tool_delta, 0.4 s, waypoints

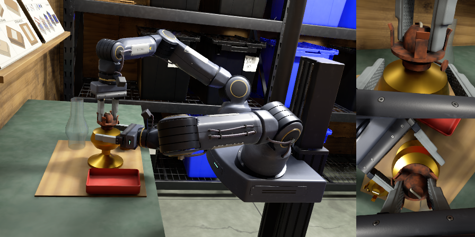R -198 383 1072, 0 100 0, -76 0 -65, 38. L -203 438 1073, -98 3 20, 20 0 98, 99. Camera 561, 3 32 95, 99 -11 0

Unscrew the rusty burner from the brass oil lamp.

R500500497500500395490 L499500500500500500490
